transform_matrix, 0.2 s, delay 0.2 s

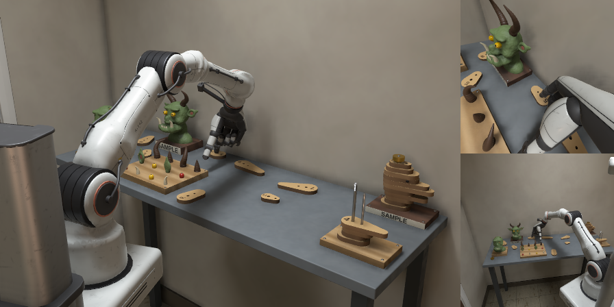R 806 -3 906, -26 31 -91, 97 12 -23, 100, tips 22 -15 175, 22 150 176, 9 62 105, -14 57 93, -30 55 84. Base. Camera -755 -594 1513, 89 30 -35, 31 -95 -1
matrix: -0.040 0.966 -0.257 0.806 0.942 0.121 0.312 -0.003 0.332 -0.230 -0.915 0.906; gripper: 0.100; thumb: 0.022 -0.015 0.175; index: 0.022 0.150 0.176; middle: 0.009 0.062 0.105; ring: -0.014 0.057 0.093; little: -0.030 0.055 0.084
base: 0.000 0.000 0.000

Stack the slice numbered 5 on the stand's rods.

matrix: -0.035 0.963 -0.269 0.788 0.943 0.121 0.309 -0.011 0.330 -0.243 -0.912 0.905; gripper: 0.098; thumb: 0.022 -0.015 0.176; index: 0.021 0.152 0.175; ring: -0.014 0.057 0.094
